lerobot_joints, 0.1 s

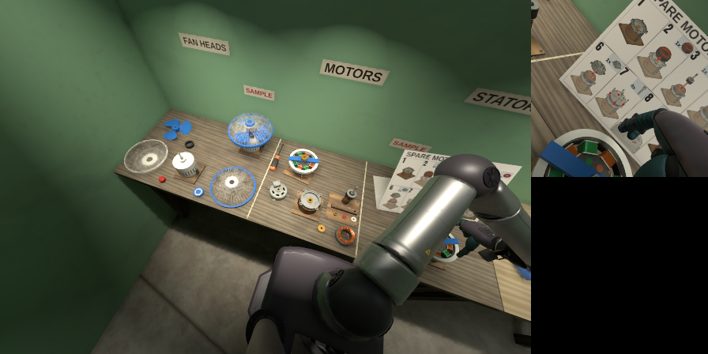R joints 28 75 -59 82 -81 -85 50, 408 -409 143, 0 0 -100, 93 36 0, 96, tips 15 -12 123, 24 106 124, 7 106 125, -10 40 66, -21 39 59. Torso joints 823. Base. Camera 7 174 874, 49 17 -85, 33 -94 0
{"j1.pos": 27.9, "j2.pos": 74.5, "j3.pos": -58.6, "j4.pos": 81.8, "j5.pos": -80.9, "j6.pos": -85.0, "j7.pos": 49.8, "grip.pos": 100, "thumb_x.pos": 15.1, "thumb_y.pos": -12.5, "thumb_z.pos": 122.6, "index_x.pos": 24.1, "index_y.pos": 105.9, "index_z.pos": 124.1, "middle_x.pos": 6.6, "middle_y.pos": 106.0, "middle_z.pos": 125.1, "ring_x.pos": -9.8, "ring_y.pos": 40.1, "ring_z.pos": 65.8, "little_x.pos": -21.3, "little_y.pos": 38.7, "little_z.pos": 59.4, "t1.pos": 823.1, "forward.pos": 0.0, "left.pos": 0.0, "turn_left.pos": 0.0}

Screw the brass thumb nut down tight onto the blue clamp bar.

{"j1.pos": 27.0, "j2.pos": 74.1, "j3.pos": -58.6, "j4.pos": 83.3, "j5.pos": -81.1, "j6.pos": -85.1, "j7.pos": 48.8, "grip.pos": 90, "thumb_x.pos": 15.1, "thumb_y.pos": 1.0, "thumb_z.pos": 124.6, "index_x.pos": 24.1, "index_y.pos": 94.9, "index_z.pos": 125.1, "middle_x.pos": 6.6, "middle_y.pos": 97.5, "middle_z.pos": 125.1, "ring_x.pos": -9.8, "ring_y.pos": 40.9, "ring_z.pos": 65.0, "little_x.pos": -21.1, "little_y.pos": 38.7, "little_z.pos": 59.5, "t1.pos": 823.1, "forward.pos": -0.1, "left.pos": -0.2, "turn_left.pos": 0.0}
